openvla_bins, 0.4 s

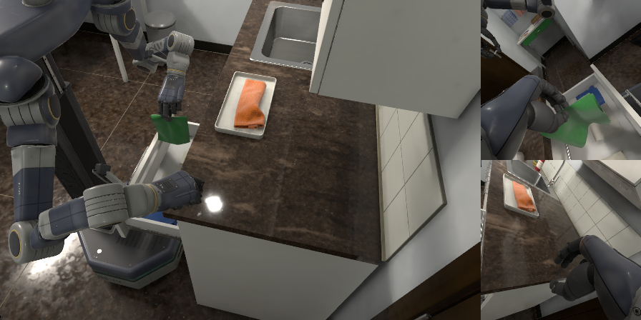R -130 92 794, 16 46 87, 72 -66 22, 30, tips 15 25 124, 24 69 125, 6 69 125, -10 40 66, -21 39 59. L -243 -151 1132, -6 72 69, 21 -67 71, 0, tips 16 -42 123, 23 -57 125, 6 -56 124, -10 -43 56, -22 -42 51. Base. Camera 1761, 3 -62 -79

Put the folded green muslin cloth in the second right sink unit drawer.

128 128 128 128 128 128 79 128 128 128 128 128 128 128 128 128 128 128 128 128 128 128 126 153 168 128 128 128 0 128 128 128 128 128 128 128 128 128 128 128 128 128 128 128 128 128 128
